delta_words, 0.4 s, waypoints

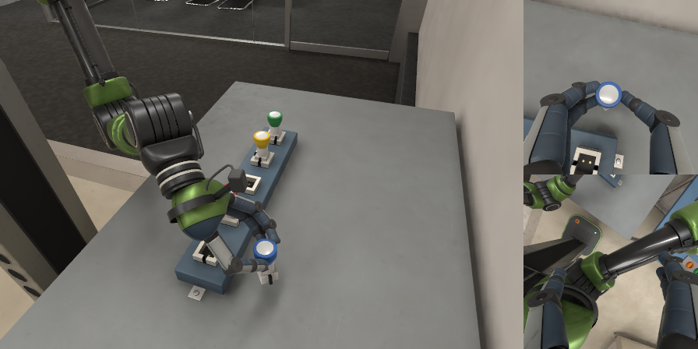R -459 -50 304, 10 99 -5, 32 -7 -94, 126, tips 0 -75 146, 12 74 147, -12 74 147. L -11 409 290, 69 71 -14, -21 0 -98, 25, tips 0 20 144, 12 -23 146, -12 -22 146. Base. Camera 1376, -2 66 75, 100 3 0

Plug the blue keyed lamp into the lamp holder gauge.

R right 0 tipaway 0 L left 70 up 22 away 39 tipaway 1 cw 29 tipleft 1 close 15t500471486i500526490m500525490 B500500500
